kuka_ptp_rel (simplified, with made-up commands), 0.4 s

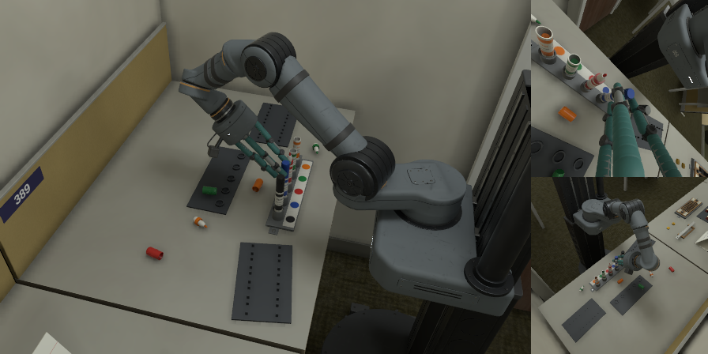R joints -18 38 49 83 -51 111 40, 409 -104 876, -71 -1 -71, -71 1 71, 36. Torso joints 673. Base. Camera 223 851 1705, 17 -73 -66, -97 -26 3

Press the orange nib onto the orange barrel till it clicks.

PTP_REL {A1 -1.17, A2 1.72, A3 -3.79, A4 -0.82, A5 3.32, A6 -1.94, A7 1.60}
